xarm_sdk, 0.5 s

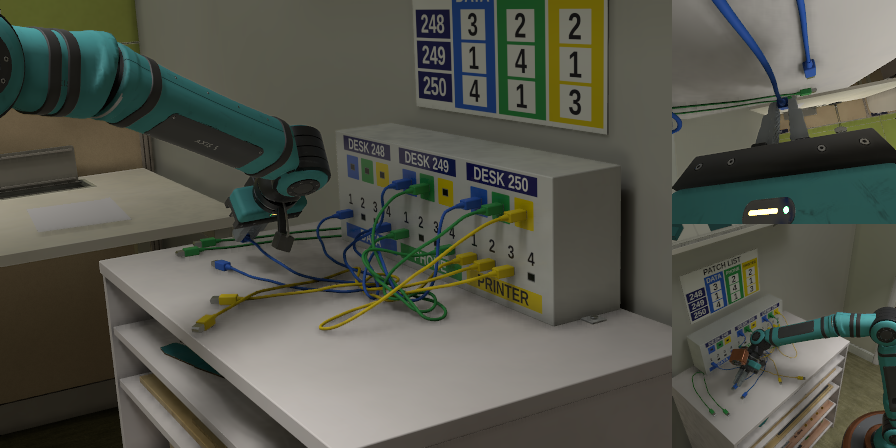R 784 262 55, 16 78 -61, -98 21 1, 13. Camera -194 -963 436, 67 70 -24, 71 -70 -6
arm.set_servo_cartesian([784.0, 261.6, 54.5, 179.5, 52.7, -102.4])
arm.set_gripper_position(104)

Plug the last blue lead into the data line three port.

arm.set_servo_cartesian([806.7, 214.8, 111.6, 180.4, 53.0, -141.7])
arm.set_gripper_position(0)
